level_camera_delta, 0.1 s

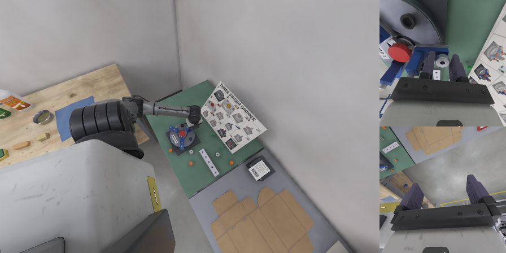R 288 222 -389, 0 100 0, 34 0 -94, 94. L 28 800 360, 0 100 0, 93 0 38, 33. Base. Head 70 66. Camera 918, 0 91 41, 100 0 0

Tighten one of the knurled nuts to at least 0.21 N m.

L500500499500447500500 B500500500
